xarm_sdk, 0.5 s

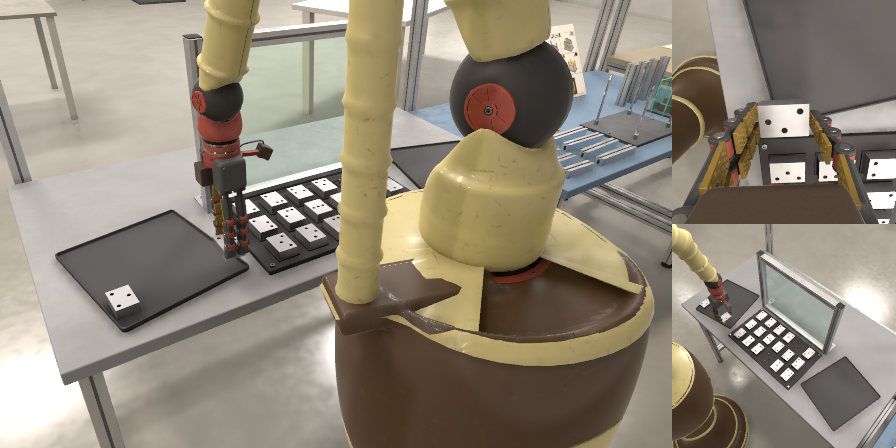R 410 287 87, 0 2 -100, 96 27 0, 60. Base. Camera -433 364 648, 80 -28 -54, -31 -95 4
arm.set_servo_cartesian([410.5, 287.1, 86.6, 179.8, -0.8, 105.8])
arm.set_gripper_position(383)
base.move(0.0, 0.0, 0.0)

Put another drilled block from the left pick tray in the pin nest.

arm.set_servo_cartesian([451.5, 146.7, 86.5, 180.2, -0.7, 105.7])
arm.set_gripper_position(318)
base.move(-0.1, 0.1, 0.0)
